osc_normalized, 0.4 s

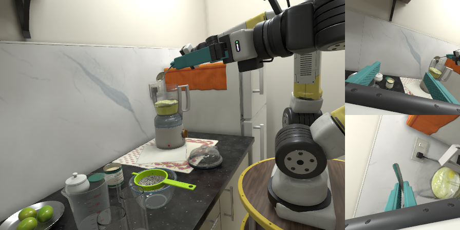R 662 -161 477, 96 -19 -23, -29 -48 -83, 9. L 273 364 471, 96 -24 -12, -24 -97 6, 110. Camera 62 815 459, 54 -82 -22, -84 -53 -10

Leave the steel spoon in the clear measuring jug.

[-0.019, 0.479, -0.116, -0.074, 0.233, 0.258, 1.00, 0.001, -0.003, 0.000, 0.000, 0.000, 0.000, -1.00]
